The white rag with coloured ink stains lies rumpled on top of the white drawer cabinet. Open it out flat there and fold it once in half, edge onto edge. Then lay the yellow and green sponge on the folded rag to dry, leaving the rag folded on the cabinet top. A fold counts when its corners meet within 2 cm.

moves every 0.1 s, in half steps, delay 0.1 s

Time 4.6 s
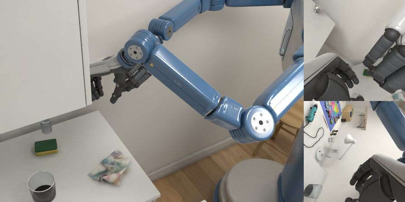C539 R483701526423556470526485405036t521538676i530595678m506595677r482596673l461599655e586666663 L471698501493599492587502451036t521462676i530405678m506405678r482404673l461401655e593689462

R510492504
hold
hold
hold
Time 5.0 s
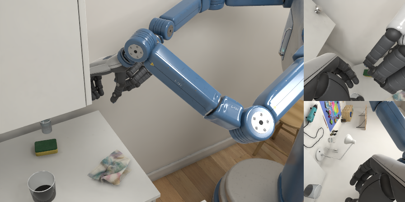C539 R484701526423556470526485405036t521538676i530595678m506595677r482596673l461599655e586665663 L471697501493599492587502451036t521462676i530405678m506405678r482404673l461401655e593689462

R506498503 L504500503
R506504503 L506504503
R506512503e500524486 L506512503e493516507
R506522503e501534484 L504520501e492526509
R506528501e501544484 L502530502e490534508
